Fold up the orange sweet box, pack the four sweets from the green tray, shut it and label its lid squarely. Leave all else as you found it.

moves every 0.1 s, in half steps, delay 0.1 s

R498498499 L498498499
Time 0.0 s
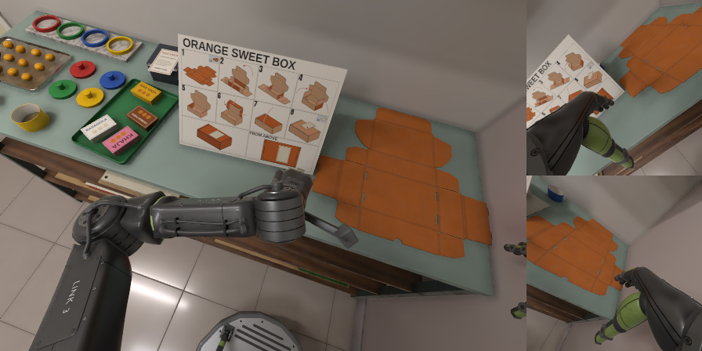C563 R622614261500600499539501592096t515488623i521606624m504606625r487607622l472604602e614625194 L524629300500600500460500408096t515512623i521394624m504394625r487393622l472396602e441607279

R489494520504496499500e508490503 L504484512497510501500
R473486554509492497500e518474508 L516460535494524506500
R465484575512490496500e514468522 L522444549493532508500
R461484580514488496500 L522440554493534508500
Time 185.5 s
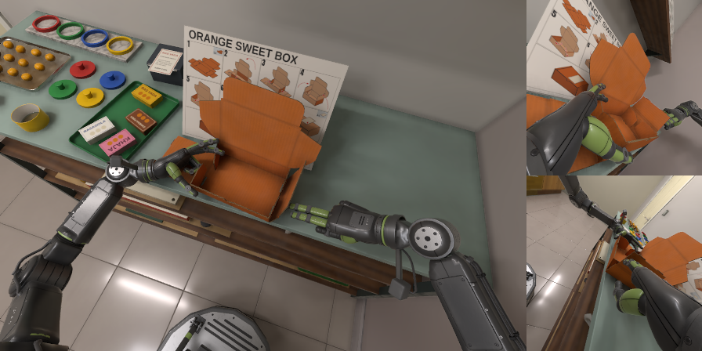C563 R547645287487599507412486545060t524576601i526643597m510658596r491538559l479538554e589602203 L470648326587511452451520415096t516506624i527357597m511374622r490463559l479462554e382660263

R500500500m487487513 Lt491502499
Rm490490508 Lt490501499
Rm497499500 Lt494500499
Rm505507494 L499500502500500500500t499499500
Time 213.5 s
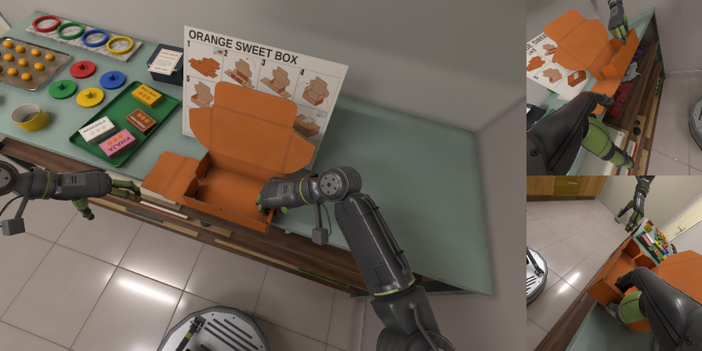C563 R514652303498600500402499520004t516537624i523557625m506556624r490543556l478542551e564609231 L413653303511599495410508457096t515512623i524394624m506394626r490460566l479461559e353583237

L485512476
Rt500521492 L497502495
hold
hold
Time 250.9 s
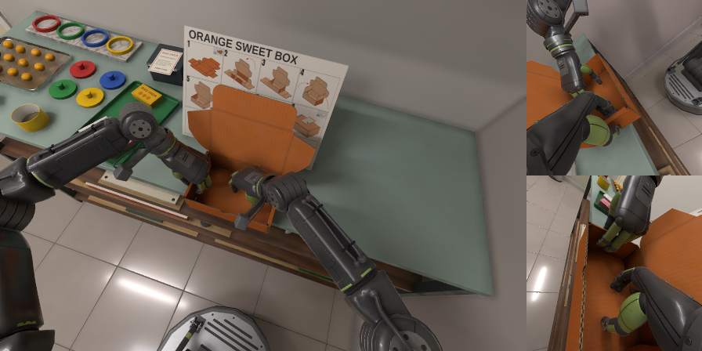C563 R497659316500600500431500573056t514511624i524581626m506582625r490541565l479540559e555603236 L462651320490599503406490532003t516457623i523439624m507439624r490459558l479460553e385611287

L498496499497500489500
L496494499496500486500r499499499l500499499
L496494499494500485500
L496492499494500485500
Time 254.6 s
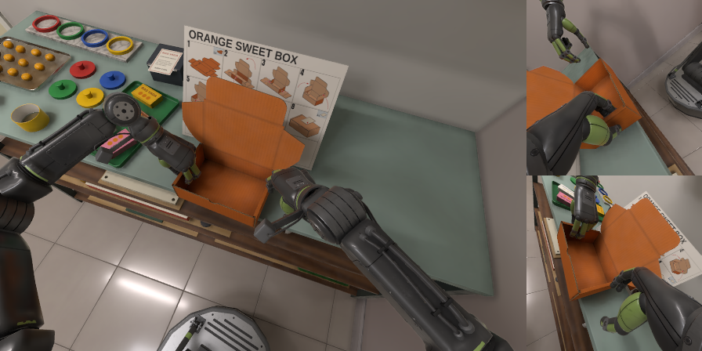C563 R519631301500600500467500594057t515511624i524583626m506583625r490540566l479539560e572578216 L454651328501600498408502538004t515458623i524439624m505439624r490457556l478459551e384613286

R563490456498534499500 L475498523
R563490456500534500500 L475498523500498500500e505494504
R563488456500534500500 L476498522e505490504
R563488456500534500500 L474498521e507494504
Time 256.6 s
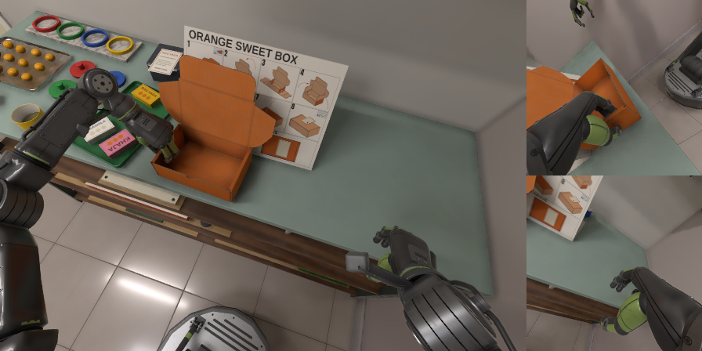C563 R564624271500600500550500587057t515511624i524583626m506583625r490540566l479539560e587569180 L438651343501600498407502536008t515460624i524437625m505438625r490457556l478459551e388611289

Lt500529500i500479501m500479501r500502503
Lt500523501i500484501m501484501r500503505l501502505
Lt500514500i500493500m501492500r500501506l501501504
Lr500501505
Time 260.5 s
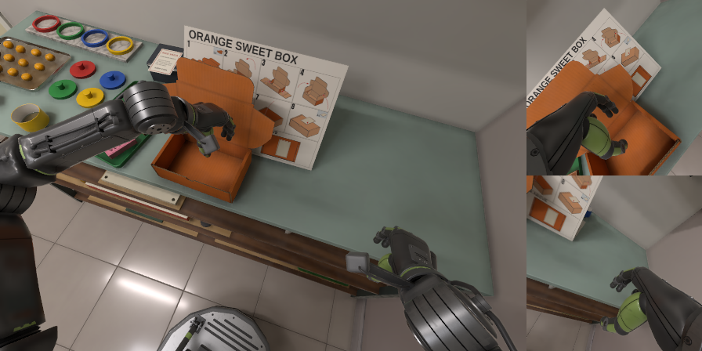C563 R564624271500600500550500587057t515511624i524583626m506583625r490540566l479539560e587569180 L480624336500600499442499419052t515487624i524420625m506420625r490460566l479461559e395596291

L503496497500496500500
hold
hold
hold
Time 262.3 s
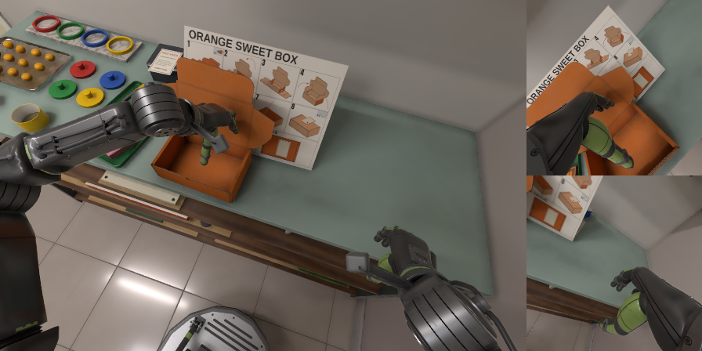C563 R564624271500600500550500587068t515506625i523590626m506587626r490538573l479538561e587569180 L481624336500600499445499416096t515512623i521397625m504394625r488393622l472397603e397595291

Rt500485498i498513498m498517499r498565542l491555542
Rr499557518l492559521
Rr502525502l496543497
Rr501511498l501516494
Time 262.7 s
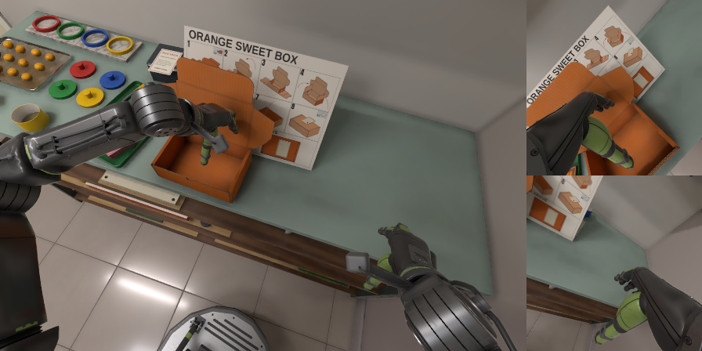C563 R564624271500600500550500587096t515488623i521605624m504606625r487601623l471592608e587569180 L481624336500600499445499416096t515512623i521397625m504394625r488393621l472397603e397595291

R499496497r500505499l501507496
R499490497l501503499e499492502 L499490497e502492501
R499474497e499478502 L499474497e502476501
R501458498e500464500 L499458497e502464501
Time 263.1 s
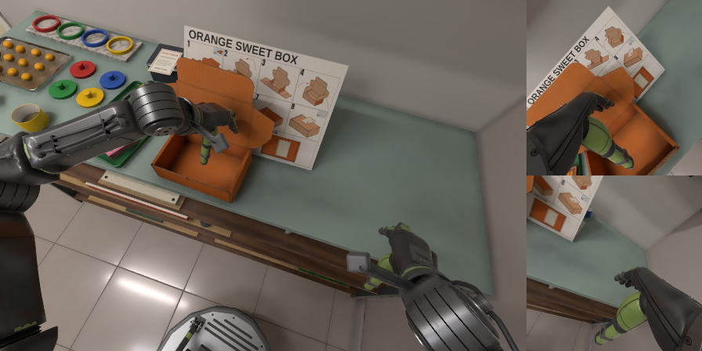C563 R564623271500600500550500587096t515488623i521605624m504607625r488607622l472603603e587569180 L481623336500600499445499417096t515512623i521397625m504394625r488393621l472397603e397594291

R501450498l499501499e500458500 L501448498e504458501
R499450497e500458500 L501448498e504456501
R499454497e499460502 L501454498e502458501
R499460497e499460502 L499460497e500462500
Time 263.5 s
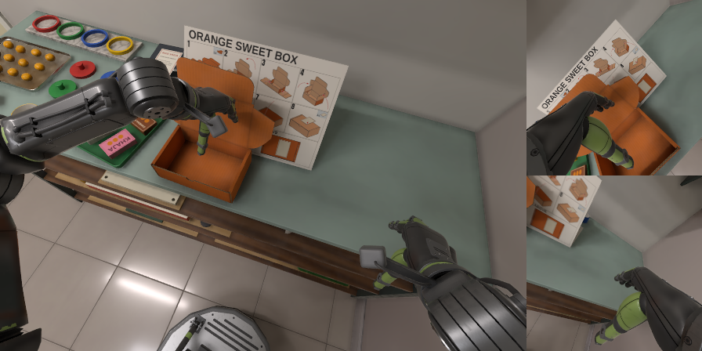C563 R564612271500600500550500587096t515487623i521605624m504607625r488607622l472602604e587560180 L481612336500600499445499417096t515512623i521397625m504394625r488393621l472397603e398585291

R499464497e499460502 L499464497e500462500
R499474497e501466503 L499474497e497466501
hold
R501498496
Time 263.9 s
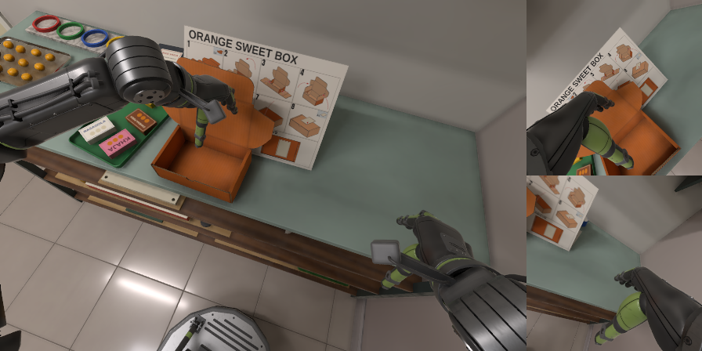C563 R564606271500600500550500587096t515487623i521605624m504607625r488607622l472601604e587551180 L481605336500600499445499416096t515512623i521397625m504394625r488393621l472397603e397577291

hold
hold
hold
B501501501
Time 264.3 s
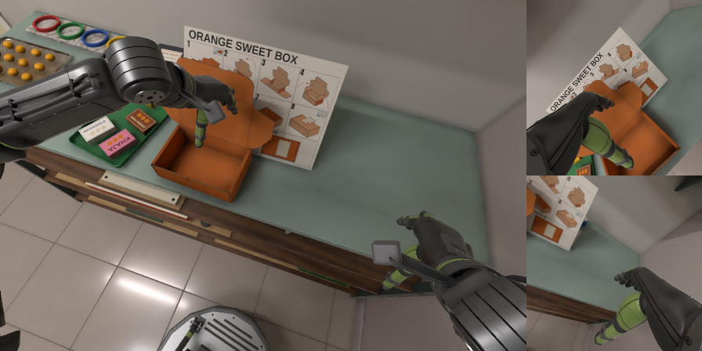C563 R564606271500600500550500587096t515487623i521605624m504607625r488607622l472601604e587551180 L481606336500600499445499416096t515512623i521397625m504394625r488393621l472397603e397577291

B504508505
B508520512
B512532519
B516542525
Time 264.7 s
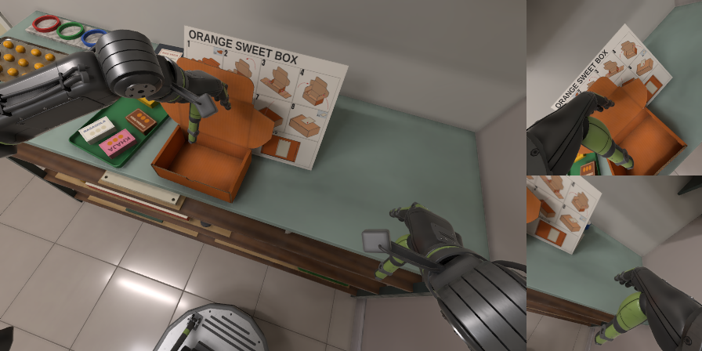C563 R560606277499600501548500588096t515487623i521605624m504607625r488607622l472601604e585551185 L475605339499600500447499415096t515512623i521397625m504394625r488393621l472397603e393577293

B519551530
L496498501 B521556533
B521556534
B521555533
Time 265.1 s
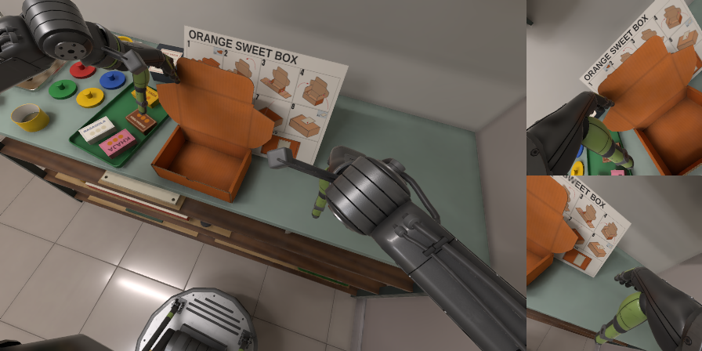C563 R533606305500600500539500592096t515487623i521605624m504607625r488607622l472601604e569551213 L442606359500600499455499411096t515512623i521397625m504394625r488393621l472397603e368577303

B519551531
B517545527
B513535522
B509524515
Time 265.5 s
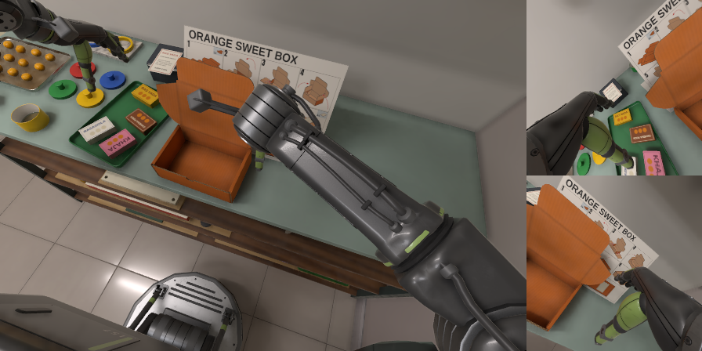C563 R506606327501600500531500595096t515487623i521605624m504607625r488607622l472601604e550551240 L411606374500600499464499407096t515512623i521397625m504394625r488393621l472397603e341577312

B505512507
hold
hold
hold
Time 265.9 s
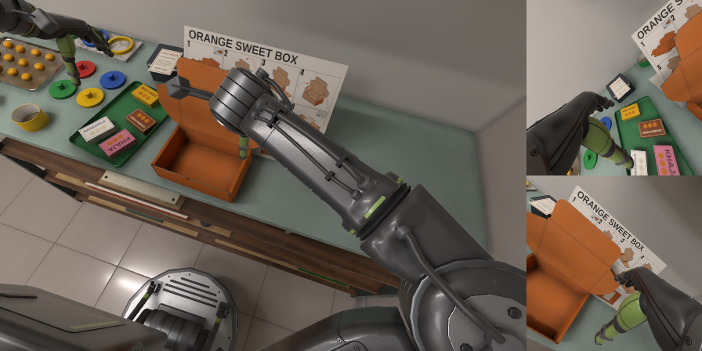C563 R501606331500600500529500596096t515487623i521605624m504607625r488607622l472601604e544551247 L405605376500600499465499406096t515512623i521397625m504394625r488393621l472397603e334576314

hold
hold
hold
hold
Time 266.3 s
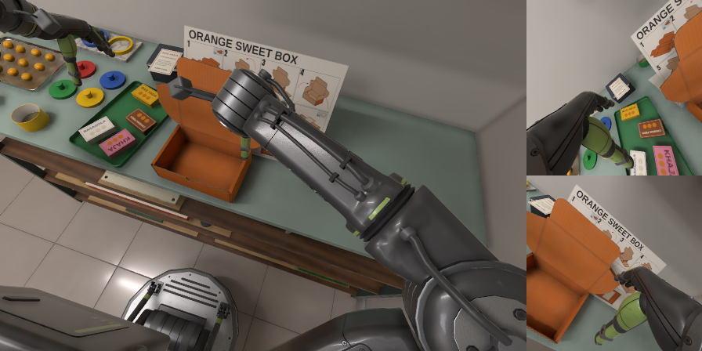C563 R501606332500600500529500596096t515487623i521605624m504607625r488607622l472601604e544551248 L405606376500600499465499406096t515512623i521397625m504394625r488393621l472397603e334577314

hold
hold
L501504498500502500500t500499500i500499500m500501500r500502500l500501501
L506534502500508500500t500489501i500510500m500512500r500513500l500510505
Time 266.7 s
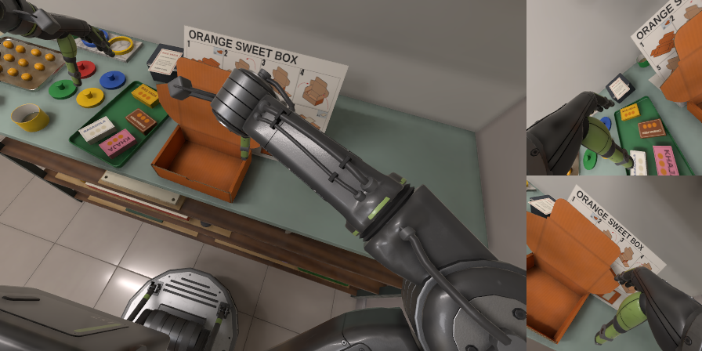C563 R501606332500600500529500596096t515487623i521605624m504607625r488607622l472601604e543551248 L405606376500600499465499406096t515512623i521397625m504394625r488394621l472397603e333577314

L511564506500516500500t500484501
L514578509502520501500t500486501i500511500m500512500r500512500l500509504
L512580508502520501500t500495500i500503500m500505500
L513580506500520500500t500497500i500504500m500505500r500505500l500503501
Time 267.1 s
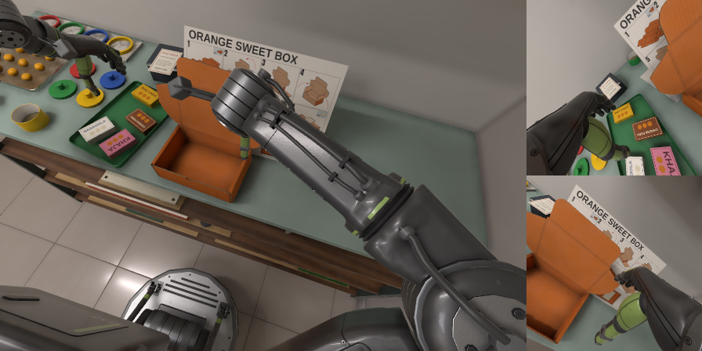C563 R501606332500600500529500596096t515487623i521605624m504607625r488607622l472601604e543551248 L407620378499600500454499411074t515496624i521409626m504407625r488408621l472407608e333582314

L513580506501520498500t500497500i501500500m500501500e504530506
L515578507503520499500t500487500i500504500m500502500e506530506
L513572506502518501500t500495500i500501500e509528505
L508544503500512500500t501489500i500507500m500505500
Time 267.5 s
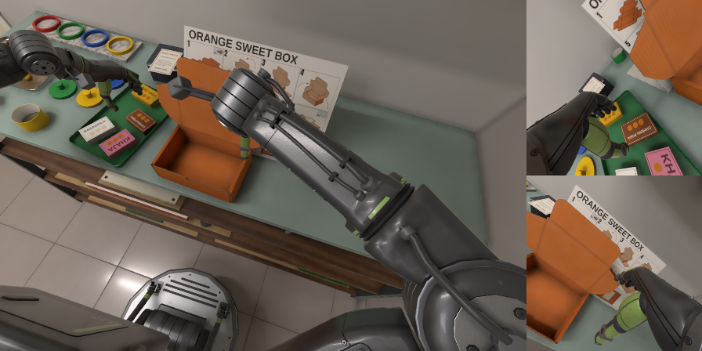C563 R501606332500600500529500596096t515487623i521605624m504607625r488607622l472601604e543551248 L410638380500600500441500419063t515489625i521412626m504410625r488411621l472410609e334590315

L503512499t500507500i500499500m500502500
hold
Li500497500
hold
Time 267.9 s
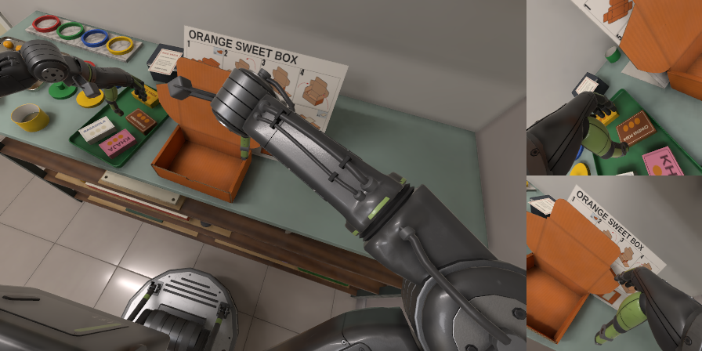C563 R501606332500600500529500596096t515487623i521605624m504607625r488607622l472601604e543551248 L411642380500600500438500421066t515493625i521412626m504412625r488411621l472410609e334592316

hold
L500496500
hold
hold
hold
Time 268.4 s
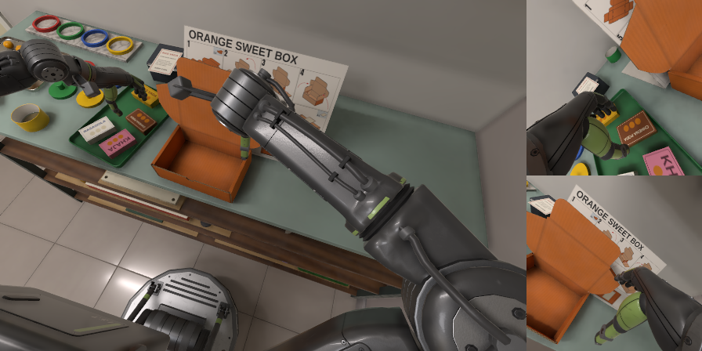C563 R501606332500600500529500596096t515487623i521605624m504607625r488607622l472601604e543551248 L411642380500600500438500421067t515494625i521412626m504412625r488411621l472410609e334592316

L499532496
L500562494
L500560494
L501536498
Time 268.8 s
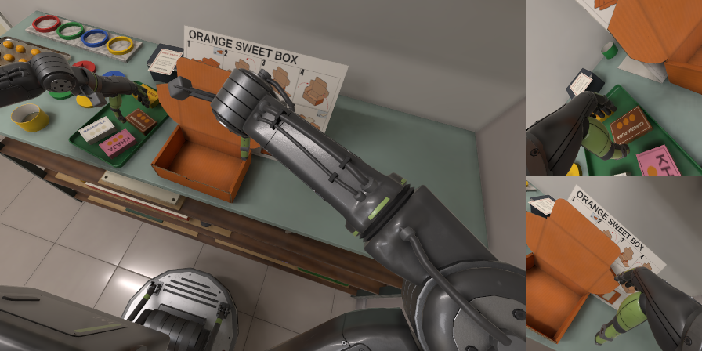C563 R501606332500600500529500596096t515487623i521605624m504607625r488607622l472601604e543551248 L411650380500600500438499421068t515494625i521412626m504412625r488411621l472410609e334595316

L501516498
hold
hold
hold
L503500503
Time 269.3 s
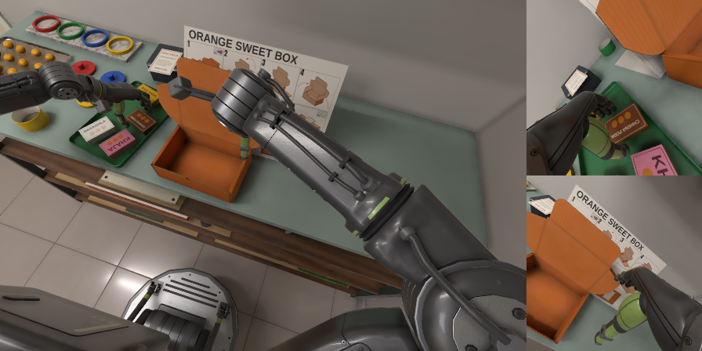C563 R501606332500600500529500596096t515487623i521605624m504607625r488607622l472601604e543551248 L411654380500600500438500421068t515494625i521412626m504412625r488411621l472410609e335597316

L506504508
L506510506
L502512501
L501508498
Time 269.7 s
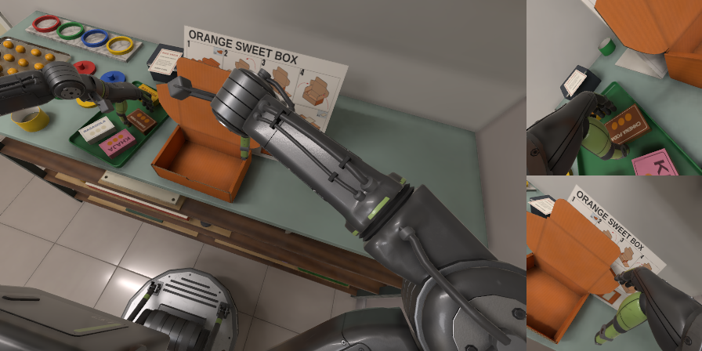C563 R501606332500600500529500596096t515487623i521605624m504607625r488607622l472601604e543551248 L412655381500600500438500421068t515495625i521412626m504412625r488411621l472410609e336598317

hold
Lm499500500
hold
Lt500494500i500505500m499506500r500506500l500506501
Lt500488500i500511500m500512500r500512500l500513500
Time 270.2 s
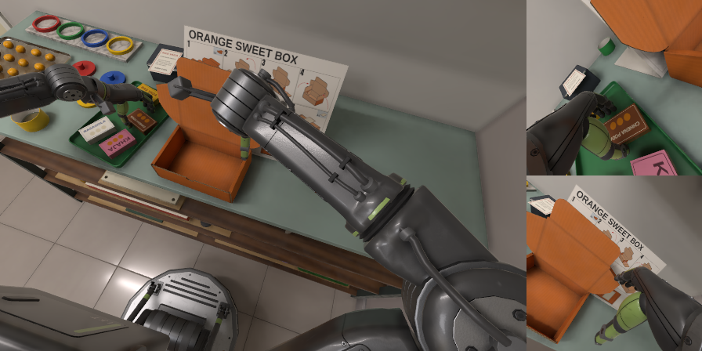C563 R501606332500600500529500596096t515487623i521605624m504607625r488607622l472601604e543551248 L412656381500600500438500421068t515495624i521412626m504412625r488411621l472410609e336598317

Lm500512500r500512500l500512500
Lt500489500i500511500m500512500r500512500l500510499
Lt500499500i500501500m500499500r499500500l500502500
Lt500493499i500501499m500499499r500501500
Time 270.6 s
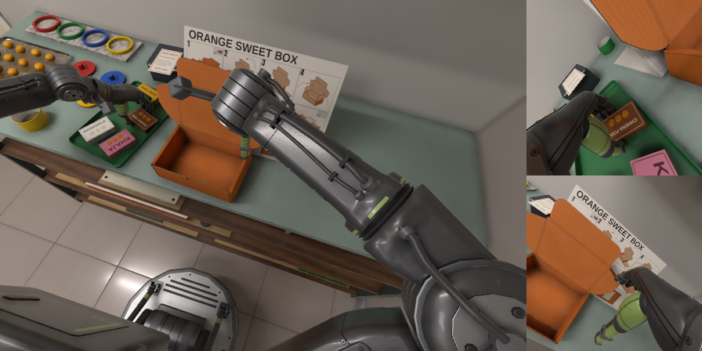C563 R501606332500600500529500596096t515487623i521605624m504607625r488607622l472601604e543551248 L412657381500600500438500421050t515488625i521422626m504423626r488423622l472424609e336598317

Lt500487498i500502499m500500499
Lt500487498i500505499m500503499
Lt499487498i500508499m501506499l500503500
Li500509499
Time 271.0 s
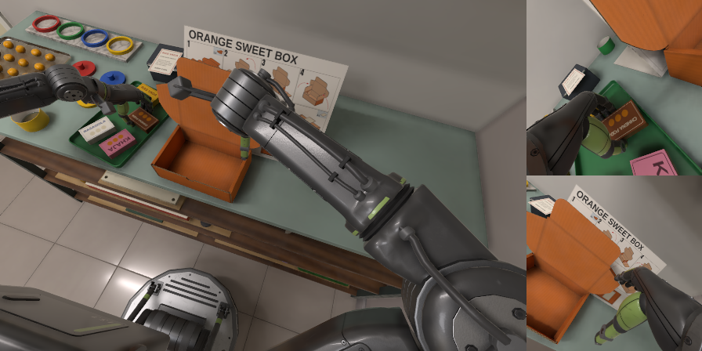C563 R501606332500600500529500596096t515487623i521605624m504607625r488607622l472601604e543551248 L412657381500600500438500421049t516486624i521421625m504421625r487422622l472424609e336598317

hold
Lt499486498
Li499507499
hold
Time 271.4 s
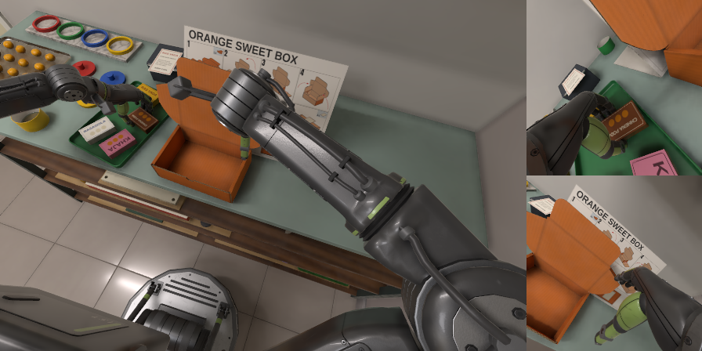C563 R501606332500600500529500596096t515487623i521605624m504607625r488607622l472601604e543551248 L412657381500600500438500421049t515486624i521422625m504422625r488422622l472427609e336598317

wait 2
L501458498
L501418496e497464501
L501402490502502501500
L503408480500506500500
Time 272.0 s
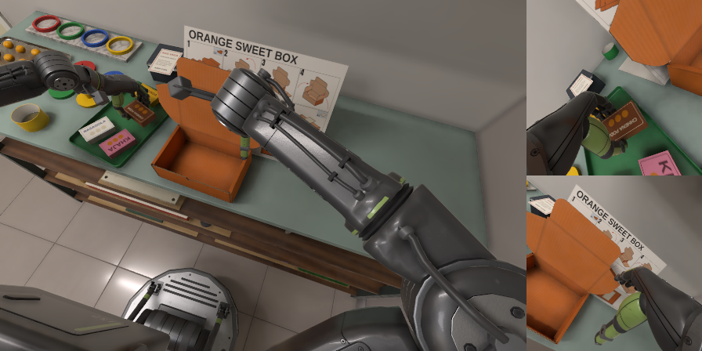C563 R501606332500600500529500596096t515487623i521605624m504607625r488607622l472601604e543551248 L412646381500600500438500421049t515486624i521422625m504422625r488422622l472427609e336595317

L508432456500516500500
L515460431500526500500
L518480415500532500500
L519488411500536500500
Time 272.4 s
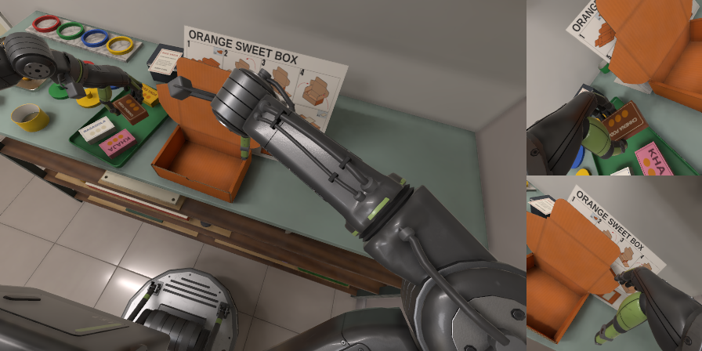C563 R501606332500600500529500596096t515487623i521605624m504607625r488607622l472601604e543551248 L414634370500600501427500431049t515486624i521422625m504422625r488422622l472427609e332590314

L522492415498536499500e487492489
L528494423498534499500e497492497
L536494436500534500500
L545498448499536502500
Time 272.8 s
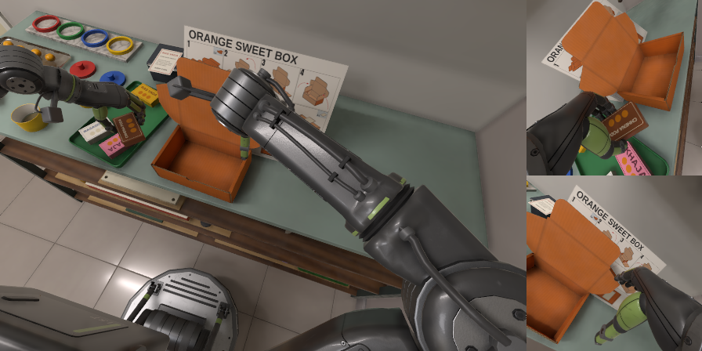C563 R501606332500600500529500596096t515487623i521605624m504607625r488607622l472601604e543551248 L420632352500600501412500453049t515486624i521422625m504422625r488422622l472427609e328589312

L555498461500536500500
L561498470498534499500
L565498477498534499500
L567500482500534500500
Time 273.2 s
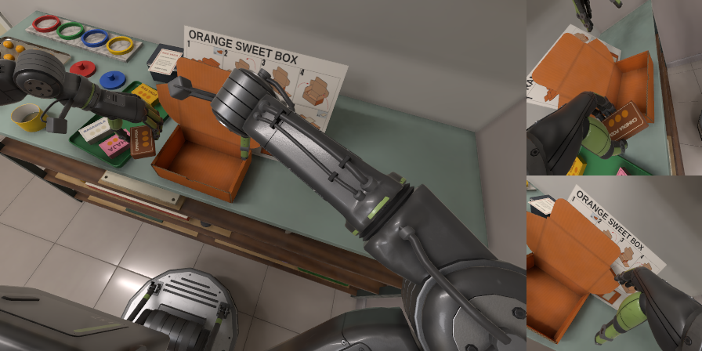C563 R501606332500600500529500596096t515487623i521605624m504607625r488607622l472601604e543551248 L432632344500600500402500478049t515486624i521422625m504422625r488422622l472427609e335590316

L568500485500534500500
L566500484500534500500e569502527
L566504484500534500500e569506527
L564512485501532498500e573514522
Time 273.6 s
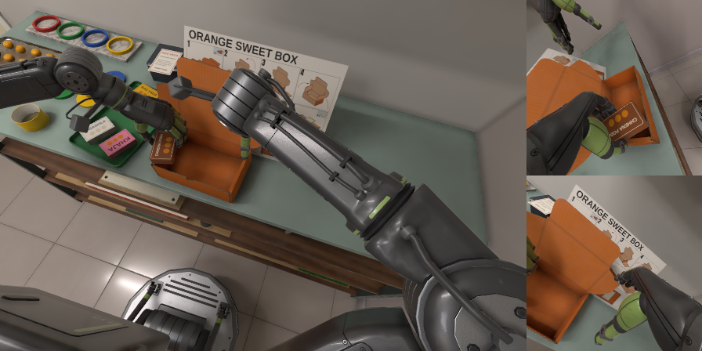C563 R501606332500600500529500596096t515487623i521605624m504607625r488607622l472601604e543551248 L447633341500600500400500505049t515486624i521422625m504422625r488422622l472427609e349591323

L547540492501522498500e554528514
L525566502500512500500e532534506
L510586508
L501586509
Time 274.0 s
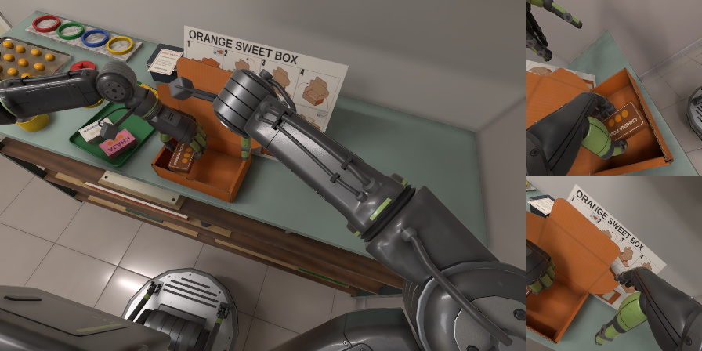C563 R501606332500600500529500596096t515487623i521605624m504607625r488607622l472601604e543551248 L456644341499600500402500520049t515486624i521422625m504422625r488422622l472427609e361596326

L501564504503500499500
L498540499
L499516497
Lt500486499i501507500m499505500r501503499
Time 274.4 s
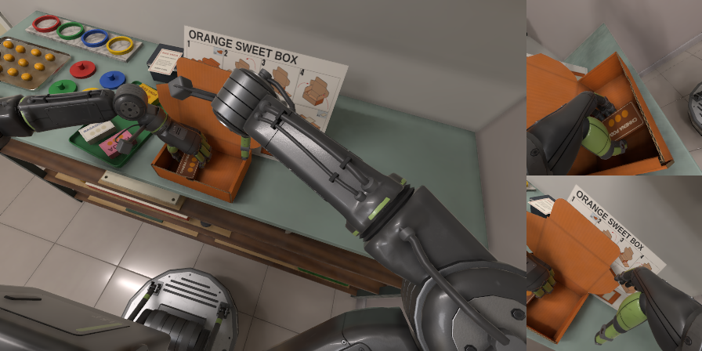C563 R501606332500600500529500596096t515487623i521605624m504607625r488607622l472601604e543551248 L457657342500600500402500520049t515486624i521422625m504422625r488422622l472427609e362604326

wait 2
Lt500489499i500505499m500503499r500501500
Lt500496500i500502500m500501500
Lt500501500i500499500m500499500r500499500l500499500
Lt500503500i500497500m500497500r500497500l500496500
Lt500505500i500495500m500495500r500494500l500494500
Lt500516499i500483499m500483499r500484500l500482499
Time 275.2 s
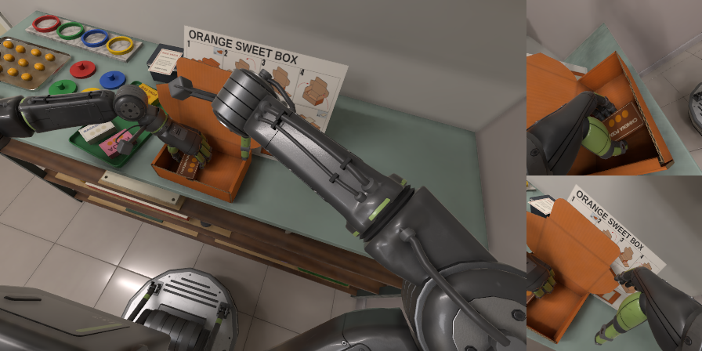C563 R501606332500600500529500596096t515487623i521605624m504607625r488607622l472601604e543551248 L457657342500600500402500520053t515489625i522421626m503421626r488421622l472425609e362604326

Lt500517500i499480500m501481500r500483500l500479496
Li499485500r500486500l501485496
Ll501492497
hold
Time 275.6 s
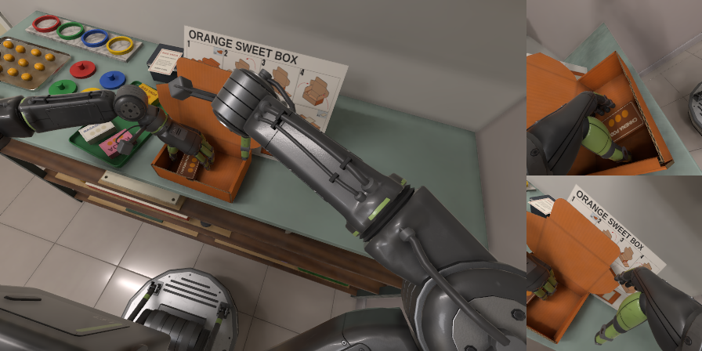C563 R501606332500600500529500596096t515487623i521605624m504607625r488607622l472601604e543551248 L457657342500600500402500520090t515506625i521400626m504402626r488403622l472405607e362604326

Li500501500
Lt500499500
hold
hold
L497490497
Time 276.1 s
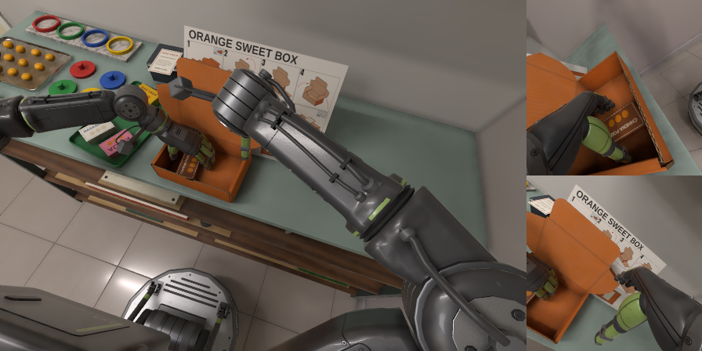C563 R501606332500600500529500596096t515487623i521605624m504607625r488607622l472601604e543551248 L457657342500600500402500520090t515506625i521401626m504401626r488401622l472400605e362604326

L496458492
L496422488e491456503
L492406485500498500500
L488410485500494500500
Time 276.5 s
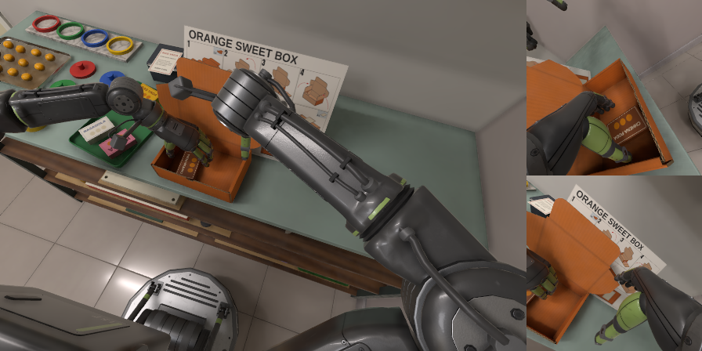C563 R501606332500600500529500596096t515487623i521605624m504607625r488607622l472601604e543552248 L456648341500600501402500520090t515506625i521401626m504401626r488401622l472400605e361599326

L479432493500482500500
L470464501498470499500
L466484506498466499500
L466492508500464500500
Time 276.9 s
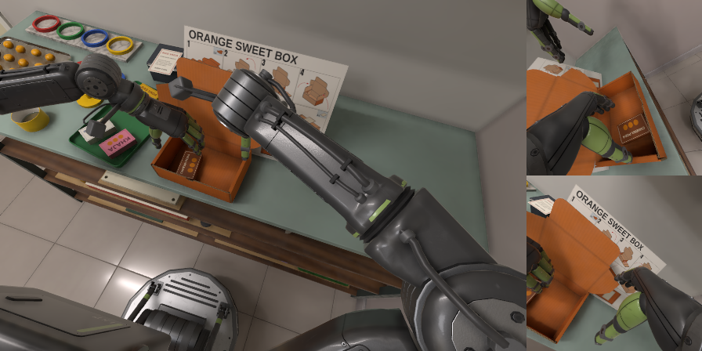C563 R501606331500600500529500596096t515487623i521605624m504607625r488607622l472601604e543552248 L452634339500600500400500507090t515506625i521401626m504401626r488401622l472400605e355592325

L466494508500464500500
L466496506500466500500e466482487
L466498506500466500500
L466496508500464500500
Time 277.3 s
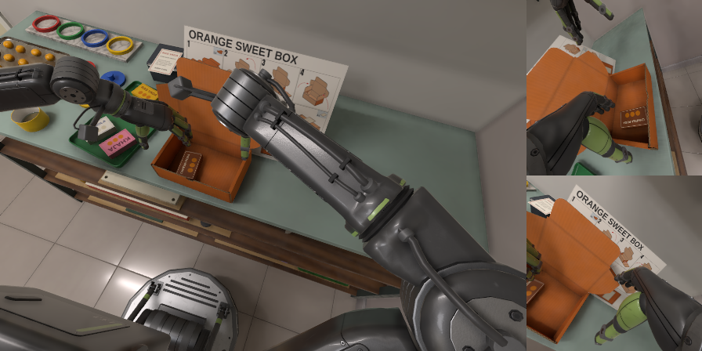C563 R501606332500600500529500596096t515487623i521605624m504607625r488607622l472601604e543552248 L445633341500600500402500480090t515506625i521401626m504401626r488401622l472400605e347588322

L466496508500464500500
L468494506500464500500
L466496506500464500500
L466496506500466500500
